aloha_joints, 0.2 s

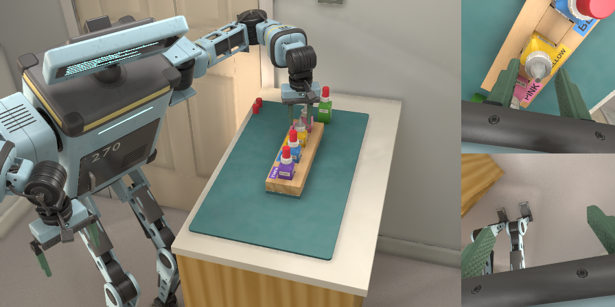R joints 8 126 25 128 117 -69 48, 385 -314 195, 0 0 -100, 0 -100 0, 110. L joints 101 98 -67 121 95 -93 -18, 349 486 140, 0 0 -100, -67 -74 0, 43. Torso joints 381. Base. Camera 1263 -571 1074, -61 51 -60, 68 73 -6
[1.764, 1.702, -1.172, 2.117, 1.651, -1.626, -0.305, 0.39, 0.147, 2.207, 0.429, 2.240, 2.048, -1.212, 0.834, 1.00, 0.381, 0.000, 0.000, 0.000]

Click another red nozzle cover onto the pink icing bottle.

[1.805, 1.682, -1.086, 2.095, 1.706, -1.742, -0.300, 0.39, 0.146, 2.207, 0.429, 2.240, 2.048, -1.212, 0.834, 1.00, 0.381, 0.000, 0.000, 0.000]
